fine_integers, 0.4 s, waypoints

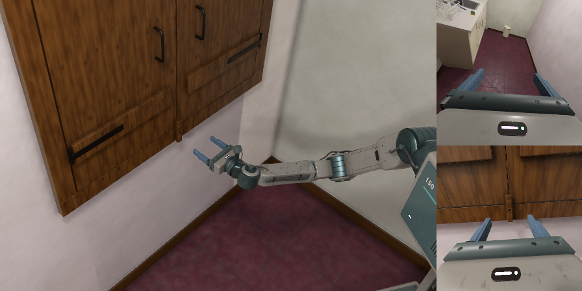R 598 -647 842, 53 -85 0, -85 -53 2, 80. L 414 609 1389, 84 32 -43, 44 -87 21, 110. Camera 953 559 2143, -22 -66 -72, -96 26 5
59832,-64727,84237,16158,-8697,15902,7982,41393,60946,138875,-24894,-7662,-16328,11000

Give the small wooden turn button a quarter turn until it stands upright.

59719,-64496,84369,16118,-8722,15921,7982,41421,60923,138874,-24886,-7653,-16343,11000
